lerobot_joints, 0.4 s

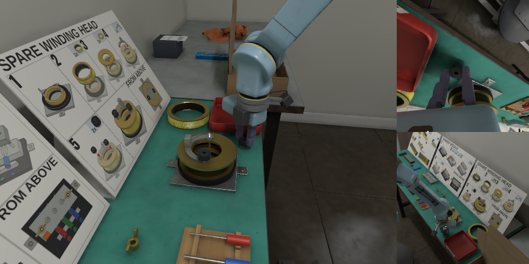R joints 74 44 27 111 -44 40 -81, 335 -393 808, 0 1 -100, -71 70 1, 24. Torso joints 473. Camera 370 122 1171, 13 -82 -56, -99 -16 -1
{"j1.pos": 74.5, "j2.pos": 43.8, "j3.pos": 26.8, "j4.pos": 110.7, "j5.pos": -43.6, "j6.pos": 39.7, "j7.pos": -81.3, "grip.pos": 33, "t1.pos": 472.5}

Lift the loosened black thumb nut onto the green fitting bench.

{"j1.pos": 73.7, "j2.pos": 45.2, "j3.pos": 25.8, "j4.pos": 110.5, "j5.pos": -44.1, "j6.pos": 38.0, "j7.pos": -80.1, "grip.pos": 0, "t1.pos": 471.9}
